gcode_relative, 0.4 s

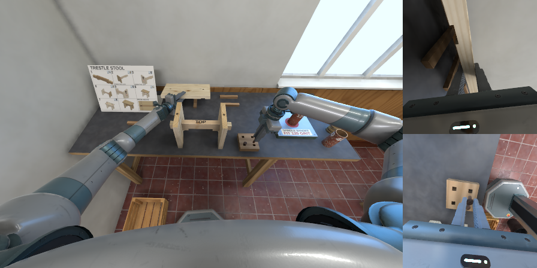R 516 -332 105, -2 9 -100, -100 9 3, 18. L 907 64 98, 84 -51 -17, 19 -2 98, 26. Base. Head -4 54. Camera 132 -7 702, 58 -4 -81, -7 -100 0

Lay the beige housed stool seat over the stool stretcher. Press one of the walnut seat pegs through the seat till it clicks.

T1 G91 G1 X20.1 Y39.9 Z67.5 A7.6 B0.8 C1.3 S0.0
T2 G91 G1 X-44.9 Y15.9 Z57.0 A4.4 B-8.2 C-1.6 S0.0
